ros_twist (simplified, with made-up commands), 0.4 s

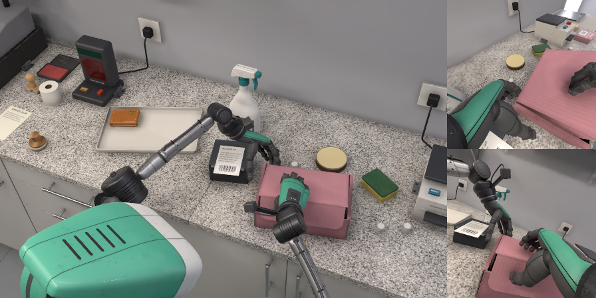R 571 -44 124, 36 40 -84, 88 14 45, 61, tips 15 9 124, 21 85 125, 4 84 125, -12 85 122, -27 87 109. L 655 57 89, -36 -40 -84, -90 37 21, 84, tips 15 3 125, 21 -96 126, 4 -97 125, -12 -97 121, -28 -97 106. Base. Camera -285 -477 1295, 57 41 -72, 54 -84 -5

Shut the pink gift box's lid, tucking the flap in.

right_twist: {linear: {x: 0.009, y: 0.006, z: 0.042}, angular: {x: 0.00, y: 0.00, z: 0.00}}
right_gripper: {position: 0.046}
right_thumb: {thumb_x: 0.000, thumb_y: 0.000, thumb_z: 0.000}
right_index: {index_x: 0.000, index_y: 0.000, index_z: 0.000}
right_middle: {middle_x: 0.000, middle_y: 0.000, middle_z: 0.000}
right_ring: {ring_x: 0.000, ring_y: 0.000, ring_z: 0.000}
right_little: {little_x: 0.000, little_y: 0.000, little_z: 0.000}
left_twist: {linear: {x: 0.000, y: 0.000, z: 0.000}, angular: {x: 0.00, y: 0.00, z: 0.00}}
left_gripper: {position: 0.082}
left_thumb: {thumb_x: 0.000, thumb_y: 0.000, thumb_z: 0.000}
left_index: {index_x: 0.000, index_y: -0.003, index_z: 0.000}
left_middle: {middle_x: 0.000, middle_y: 0.000, middle_z: 0.000}
left_ring: {ring_x: 0.000, ring_y: 0.000, ring_z: 0.000}
left_little: {little_x: 0.000, little_y: 0.000, little_z: 0.000}
cmd_vel: {linear: {x: 0.000, y: 0.000}, angular: {z: 0.000}}
